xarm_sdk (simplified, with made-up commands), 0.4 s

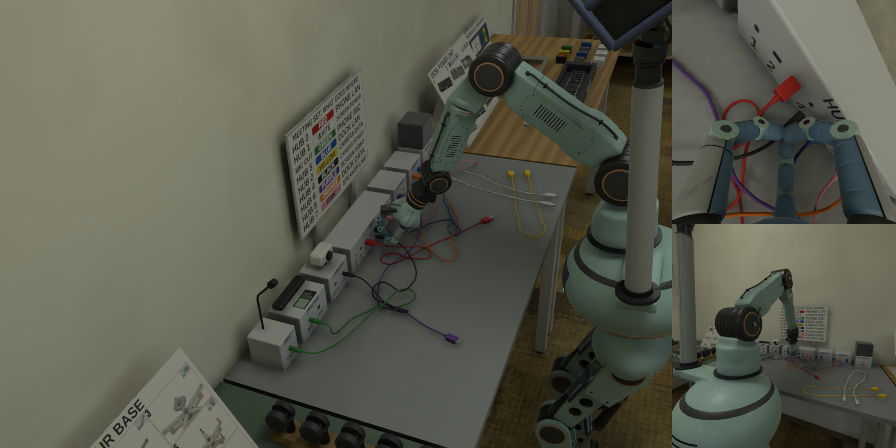R 583 2 845, 55 14 -82, 38 -92 10, 1, tips 0 -8 134, 6 4 130, -7 7 134. Base. Camera -65 1486 1977, 40 -73 -55, -90 -42 -9
arm.set_servo_cartesian([583.1, 2.5, 844.6, 173.1, -34.1, 26.3])
arm.set_gripper_position(4)
arm.move_thumb(0.0, -7.9, 133.5)
arm.move_index(6.3, 3.6, 129.9)
arm.move_middle(-6.7, 7.1, 134.3)
base.move(0.0, 0.0, 0.0)

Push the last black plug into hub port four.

arm.set_servo_cartesian([589.7, 2.9, 844.7, 170.1, -33.9, 28.8])
arm.set_gripper_position(0)
arm.move_thumb(0.0, 0.1, 127.1)
arm.move_index(0.7, 0.2, 125.7)
arm.move_middle(4.2, -2.7, 124.8)
